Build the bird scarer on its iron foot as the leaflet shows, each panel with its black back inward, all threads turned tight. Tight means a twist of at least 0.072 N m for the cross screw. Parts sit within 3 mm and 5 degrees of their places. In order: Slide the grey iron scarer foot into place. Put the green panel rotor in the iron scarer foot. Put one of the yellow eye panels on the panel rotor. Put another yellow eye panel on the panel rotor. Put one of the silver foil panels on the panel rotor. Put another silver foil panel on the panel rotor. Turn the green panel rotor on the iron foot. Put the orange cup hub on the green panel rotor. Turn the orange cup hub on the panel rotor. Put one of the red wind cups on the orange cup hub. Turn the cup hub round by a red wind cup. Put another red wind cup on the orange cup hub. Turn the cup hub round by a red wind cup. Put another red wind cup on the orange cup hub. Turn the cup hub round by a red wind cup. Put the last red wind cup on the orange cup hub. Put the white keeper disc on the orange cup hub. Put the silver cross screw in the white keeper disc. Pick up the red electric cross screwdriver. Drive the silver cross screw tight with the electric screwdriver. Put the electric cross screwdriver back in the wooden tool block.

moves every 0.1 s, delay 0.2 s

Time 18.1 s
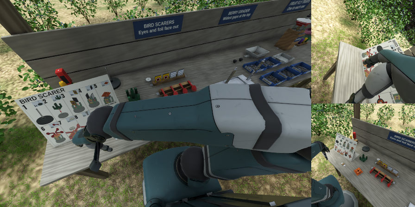C553 R442611282500600499402500519096t515488623i521606624m504606625e554532265

hold
R500496506500502499500
R498489515500504498500
R497484526500507498500
R498484537500510498500
R501489546500512499500
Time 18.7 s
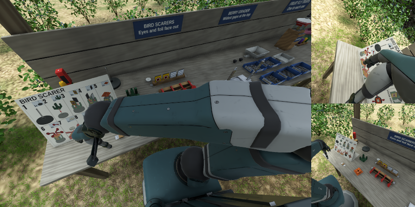C553 R442609285501600499402501522096t515488623i521606624m504606625e553532265

R503497551500514501500
R504506551501513502500
R505513547501512502500
R505515538501509501500
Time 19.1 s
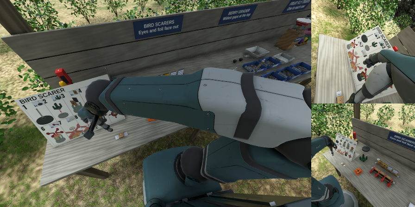C553 R442605305502600498409502541096t515488623i521606624m504606625e549531264

R505514528501506501500
R504510517501504501500
R502504508
R501501503
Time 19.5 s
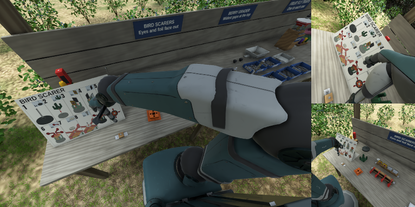C553 R443611318500600499414500551096t515488623i521606624m504606625e543531265

hold
hold
hold
R500499500
R500496500e500497500
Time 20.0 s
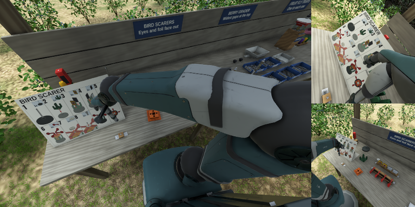C553 R443611320500600499415500552096t515488623i521606624m504606625e542531266

R500491500e500491500
R501486500e500485500
R501481500e500481500
R500476500e501479500
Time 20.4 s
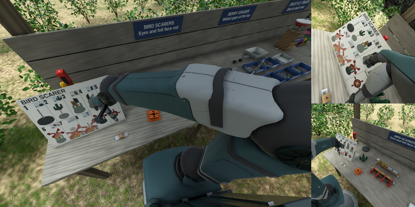C553 R443611320499600499415500552096t515488623i521606624m504606625e542531265

R500472500e501479499
R500475500e501479500
R500479500e500479500
R500480500e500479500
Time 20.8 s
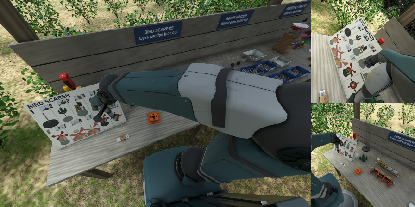C553 R443610320499600499415500552096t515488623i521606624m504606625e543531265

R500480500e500479500
R500480500e500479500
R500479500e500479500
R500480500e500479500
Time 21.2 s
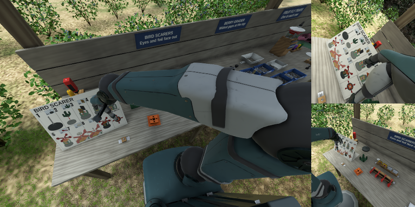C553 R443609320499600499414500552096t515488623i521606624m504606625e543532265

R501480500e500479500
R501480500e500479500
R500478500e500479500
R500479500e499479500
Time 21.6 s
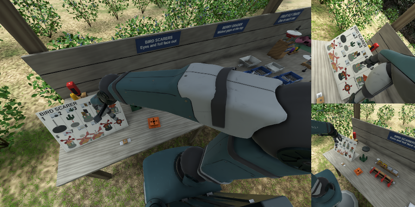C553 R443610320500600499415500552096t515488623i521606624m504606625e543532265

R500479500e500479500
R500479500e500479500
R500479500e500479500
R500482500e499479501
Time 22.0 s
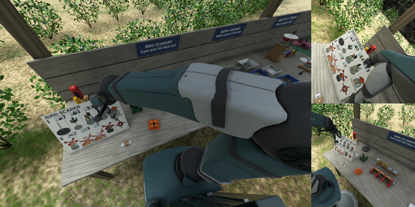C553 R443610320500600499415500552096t515488623i521606624m504606625e543532265

R500487500e498480501
R500493500e498488501
hold
hold
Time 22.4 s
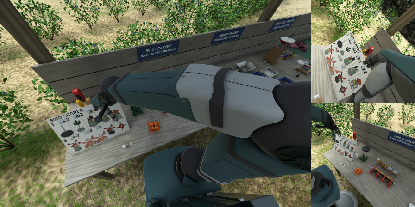C553 R443611320500600499414500552096t515488623i521606624m504606625e542531265

hold
hold
hold
B504500502
B515500509
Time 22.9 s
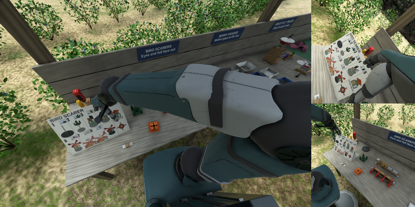C553 R443611320500600499414500552096t515488623i521606624m504606625e542531265

B530500519
B544501527
B553502533
B558502536
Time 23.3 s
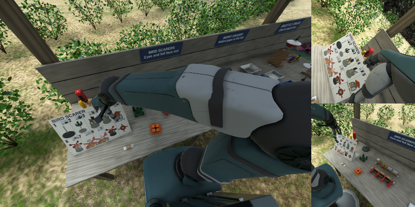C553 R443611320499600500414500552096t515488623i521606624m504606625e543531264

B557502534
B552502531
B541501525
B527501515
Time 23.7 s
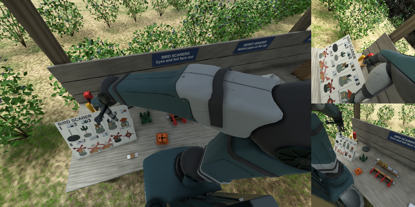C553 R443611320499600499414500552096t515488623i521606624m504606625e542531265

B511500506
hold
R501499498
hold
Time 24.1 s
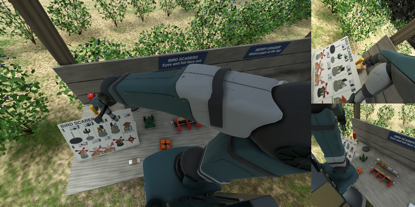C553 R443611319500600499414500552096t515488623i521606624m504606625e542531265

hold
hold
hold
hold
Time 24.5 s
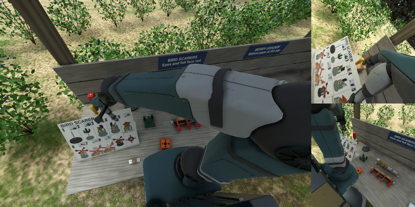C553 R443611320500600499415500552096t515488623i521606624m504606625e542531265

hold
R503500512499506501500t500505501i500495501m500494500
R506501526497512503500t500512501i500488501m500488500
R509506539496517504500t500512501i500486501m500488500
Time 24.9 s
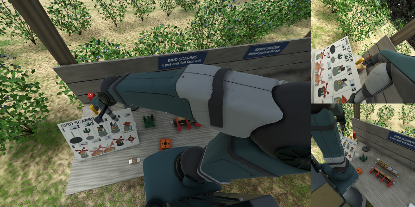C553 R443611320500600499415500552096t515488623i521606624m504606625e542531265

R513512548496521505500t500512500i500489500m500488500
R517518553495523506500t500512500i500489500m500488500
R520523555496523506500t500512500i500489500m500488500
R521528555496523506500t500512500i500489500m500488500
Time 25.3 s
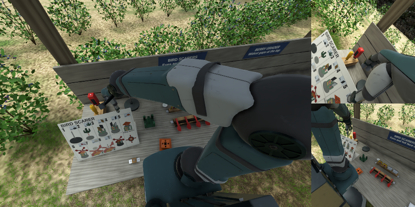C553 R447615336492599494432499573072t515503624i521589626m504591625e538530268

R522531554497522507500t500501500i500498500m500497500
R521534552497521507500t500510499i500494499m500497499
R521537549498519507500t500503500i500496500m500495500
R519540547498518507500t500504500i500496500m500495500
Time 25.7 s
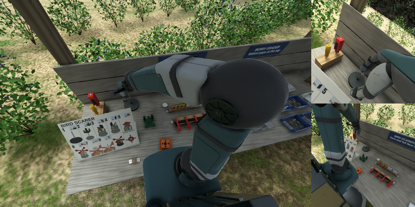C553 R454627358480598492459499591051t515513625i521579626m504580625e530531277

R518543545498517507500t500505500i500496500m500499500
R515546543499515506500t501521495i500486497m500494498
R513548541500514506500t500506499i500495499m500497499
R509550539500513507500t500494501i500504501m500500501
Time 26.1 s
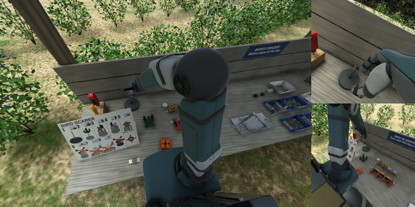C553 R460644377469595495484500599038t515521624i521573625m504575625e521536293

R505551537500511507500
R500552534500509506500i500505501
R495552532501508507500i500502500
R490549527501506506500
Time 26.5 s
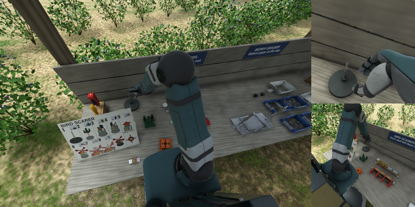C553 R462664393460591500501501600038t515521624i521573626m504574625e513547313

R486544522501504505500
R485533516501502504500
R488523510501501503500
R493512505
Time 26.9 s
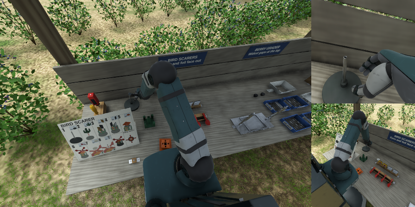C553 R458682403453588503508501600040t515519624i521574625m504574626e506564328

hold
hold
hold
hold
R495507499
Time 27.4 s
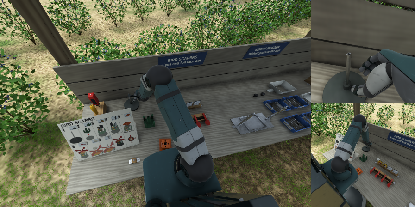C553 R454688406451587504509500600040t515519624i521574625m504574626e503570332

R490514499500499500500
R488520499500498500500
R488521500500498500500
R487522500500498500500
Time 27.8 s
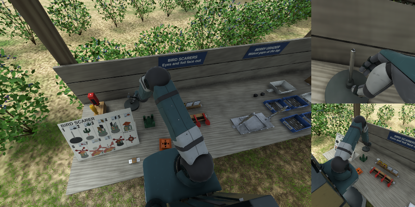C553 R452692405451587503508500600040t515519624i521574625m504574626e502573333

R488520501501498500500
R491516501
R494510500
R497505499500500500500
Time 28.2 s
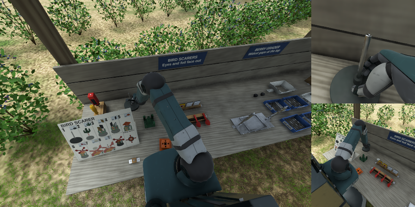C553 R447701405451587502505500600040t515519624i521574625m504574626e498581336

R499501500500500500500
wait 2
Rt500506500i500495500m500495500
hold
Ri500495500m500495500
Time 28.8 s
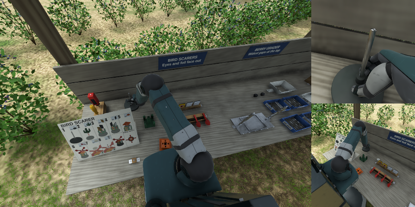C553 R446703406451587502504500600040t515519624i521574625m504574625e497583336

Rt500505500i500494500m500494500
Rt500504500i500495500
Rt500504500i500494500m500494499
Rt500504500i500494500m500493499
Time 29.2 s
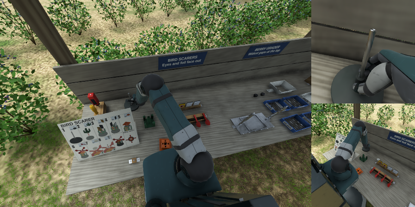C553 R446703406451587502504500600030t515525624i521569626m504572626e497583336

Rt500499500i500494500m500493499
Ri500500499m500494499
Ri500500499m500494499
Rt500507498i500493498m500497499
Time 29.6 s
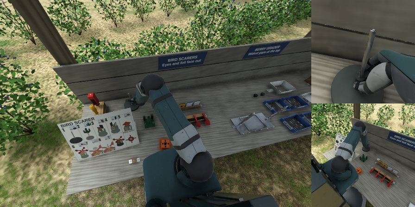C553 R446702406450587503504499600022t515528625i521563626m504568626e497583336

Rt500508498i500491498
Rt500508498
Rt500508498i499492498m500496498
Rt501509498i499491498
Rt501510498m500495499
Rt501511497i499490497
R500502497
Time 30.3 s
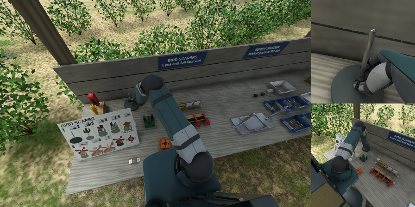C553 R446702406450587503504500600020t515530624i522562626m504566625e497583336

R500502494t501513497i499488496m500495499
R501502489
R503502483499500501500t501513496i499486495m500494498
R504503478t501512496i498482494m500491497
R504504476498500501500t501511496i498480494m500491497
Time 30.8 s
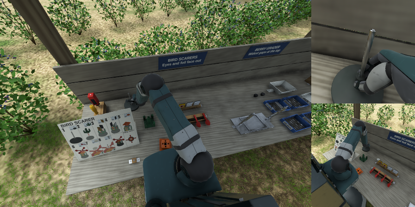C553 R446702405450587503504499600019t516532624i522564627m505568626e497583336

R505504475t501509497i498477493m500488497
R505504476498500500500t501508497i498474492
R504505479498500500500t501508497i497472492m499485496
hold
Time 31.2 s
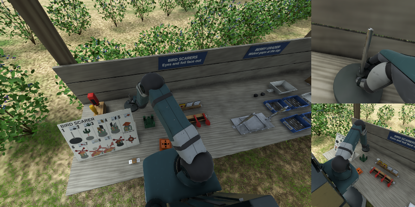C553 R447702400448585504504498600017t516541621i523573628m505574627e497580334

R502504487t501509496i497471491
Rt501510496i497470491m500485496
Rt502511495m500484495
R501505490t502512494i498470490
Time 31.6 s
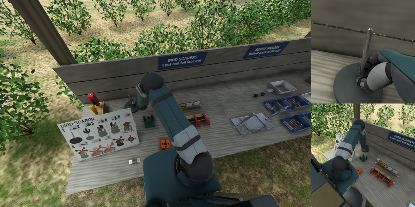C553 R448702397448585504504498600016t516542621i523573628m504573627e497580334

R502505488t502513494i498469490
R502505485t502515494m500484496
R502505482t502516493i496469489
R503506480498499499500
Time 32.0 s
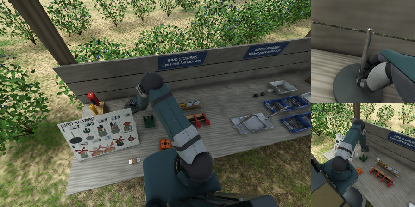C553 R448702396448585504504498600016t516541621i524571628m505572626e497579334

R503506480t502516492i497467488m500484495
R503506481t502517492i497465488
Rt502517492m500483495
R502506486
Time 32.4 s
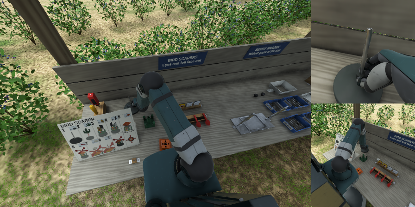C553 R448702393448585504503497600015t516542621i524573628m504572626e497578333

hold
hold
R500506493t502514494i502472492m501488497
R499505498497500498500t501505498i501491499m500496499
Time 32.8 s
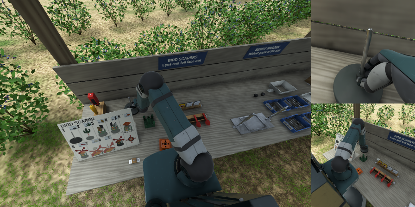C553 R449702392448585504503497600015t515542621i517573628m503571625e496578333

R498504502497500498500t500500499i499502500m500502500
R497503505497500498500t500499500i499505500m500505501
R497502507t500497500i498506499m500507501
R497501507499500499500t500486501i501508498m500512500
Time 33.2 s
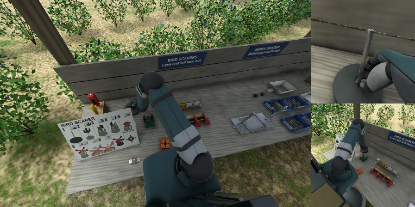C553 R448702393449586502502499600017t515539622i518573628m503569625e496578333

R498500506t501483502i503502498m501510500
Rt501483502i503498499m501502500
R500499500t500492501i502496499m501495500
Rt500499500i501497500m500493500
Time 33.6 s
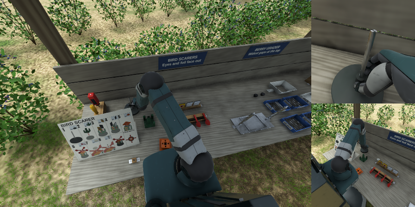C553 R448702395451587501502500600036t515528623i518580626m503579625e496579334

Rt500502500i501498500
Rt500502500
R502496500
R507489500500501500500i500499500
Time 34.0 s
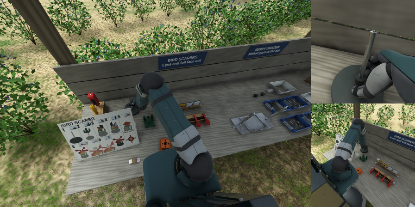C553 R448702395451587501502500600042t515518624i521576626m504575625e496579333

R512481500500502500500
R514475499500502500500
R516472498500502500500
R517471497500502500500
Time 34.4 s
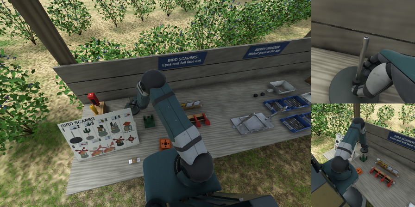C553 R450699395451587501503500600040t515519624i521575626m504574625e499575332

R521470493499502499500
R526470486499502498500
R530472476499501497500
R534476466498500496500
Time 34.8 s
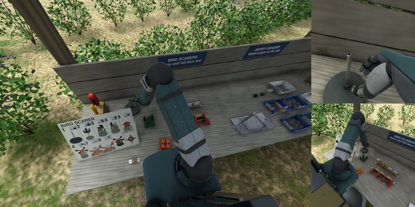C553 R458686393451587503507500600040t515519624i521574626m504574625e505563327

R536482458498499496500
R536490453499499495500
R534500454500498496500
R529509457500498496500
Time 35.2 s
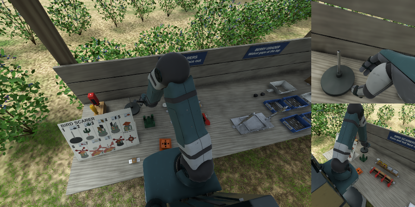C553 R472675380455589502508501600040t515519624i521574626m504574625e513550317

R523515466500498497500
R516517477500499498500
R509513488
R504506495
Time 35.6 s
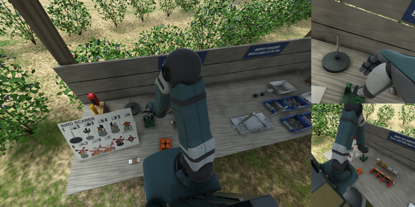C553 R485678363460592502505500600040t515519624i521574626m504574625e517545312

hold
R500500500
hold
hold
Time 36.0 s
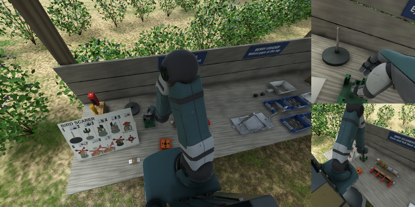C553 R487681359461592502505500600040t515519624i521574626m504574625e516547315

R500509501
R500519501
R500525501
R500524500
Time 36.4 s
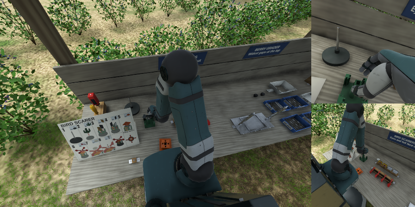C553 R487681359461592502505500600040t515519624i521574626m504574625e516548316

R501518499
R501511500
R500505500
R500502500
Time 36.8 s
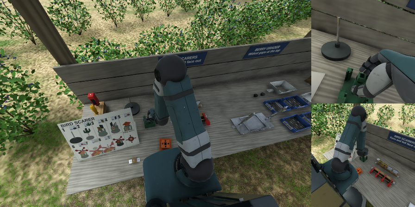C553 R487692359461592502505501600040t515519624i521574626m504574625e512557324

hold
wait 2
Rt500504500i500494500m500495500
hold
Rt500504500i500494500m500495500
